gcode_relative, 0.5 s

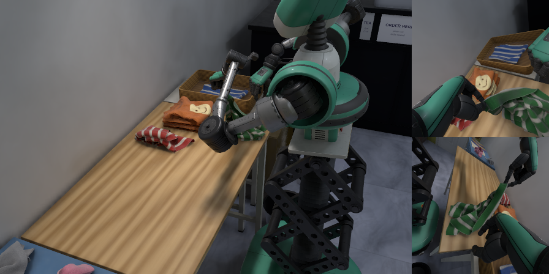R 275 -316 114, 0 0 -100, 53 85 0, 14, tips 15 27 125, 15 67 125, 6 44 74, -10 40 66, -21 39 60. L 384 -135 204, -3 -5 -100, -83 56 0, 0, tips 15 -42 123, 16 -55 125, 7 -45 63, -11 -43 56, -22 -41 51. Base. Camera -95 1291 978, 31 -78 -55, -94 -35 -3

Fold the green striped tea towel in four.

T1 G91 G1 X0.0 Y0.0 Z0.0 A0.0 B0.0 C0.0 S14.1
T2 G91 G1 X-1.9 Y20.6 Z42.0 A1.9 B-1.4 C3.0 S0.0
